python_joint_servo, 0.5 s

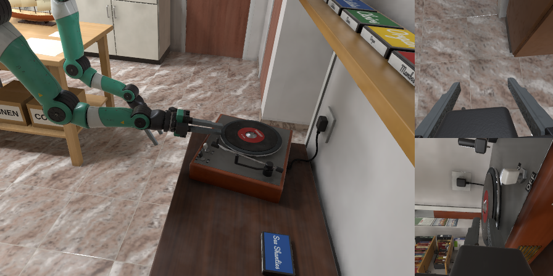R joints -8 21 72 -1 -10 91, 610 -111 893, 98 14 -12, -12 -2 -99, 13. L joints 0 -7 82 0 -46 0, 329 200 604, 48 0 -88, 0 -100 0, 80. Torso joints 220. Base. Camera 630 -923 1421, -5 82 -57, 99 11 8
right.servo_j([-0.145, 0.365, 1.255, -0.012, -0.170, 1.580])
right.gripper.move(0.013)
left.servo_j([0.000, -0.126, 1.432, 0.001, -0.807, -0.001])
left.gripper.move(0.080)
torso.move(0.220)
base.move(0.000, 0.000, 0.000)

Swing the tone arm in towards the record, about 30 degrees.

right.servo_j([-0.138, 0.353, 1.319, 0.021, -0.230, 1.548])
right.gripper.move(0.000)
left.servo_j([0.000, -0.126, 1.432, 0.000, -0.806, 0.000])
